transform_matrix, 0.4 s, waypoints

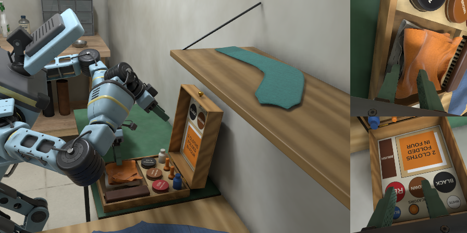R 578 -283 286, 71 -1 -70, 0 100 -1, 40. L 442 -183 47, 1 -56 -83, 1 -83 56, 28. Base. Camera 230 -1276 799, 33 83 -44, 94 -34 6
right matrix: -0.705 0.001 0.709 0.578 -0.004 1.000 -0.006 -0.283 -0.709 -0.007 -0.705 0.286; gripper: 0.040
left matrix: 1.000 0.008 0.014 0.442 0.015 -0.828 -0.561 -0.183 0.007 0.561 -0.828 0.047; gripper: 0.028
base: 0.000 0.000 0.000

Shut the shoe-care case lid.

right matrix: -0.705 0.001 0.709 0.578 -0.005 1.000 -0.006 -0.283 -0.709 -0.007 -0.705 0.286
left matrix: 1.000 0.005 0.023 0.440 0.016 -0.863 -0.505 -0.128 0.017 0.505 -0.863 0.129
